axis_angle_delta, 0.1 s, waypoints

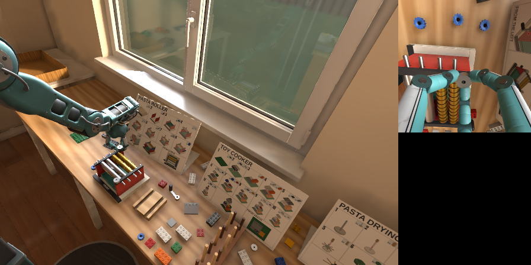R 472 95 131, 0 0 -100, 75 -66 0, 19, tips 0 -19 153, 15 8 152, -15 8 152. Base. Camera -102 -514 918, 72 26 -64, 41 -91 10

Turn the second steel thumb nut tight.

position: -0.2 0.2 0.1; rotation: 0.00 -0.01 -1.00 51.6; gripper: 0.4; thumb: 0.0 1.5 -0.7; index: -1.5 -1.1 -0.9; middle: 1.5 -1.1 -0.9
base: 0.0 0.0 0.1
